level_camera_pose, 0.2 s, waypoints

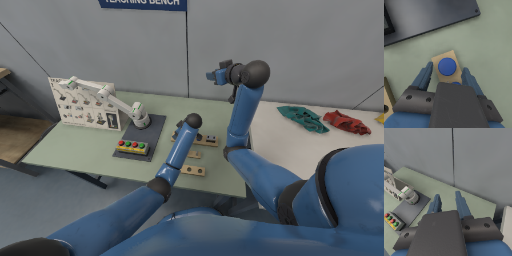R 90 319 526, -39 47 79, 88 -6 47, 36. L -78 665 465, -39 87 31, 63 0 78, 70. Base. Camera 1507, 0 80 60, 100 0 0
R523580382461547579588494547036 L480666366461587531563500578070 B500500500

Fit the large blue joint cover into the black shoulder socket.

L480667366461587531562500578070
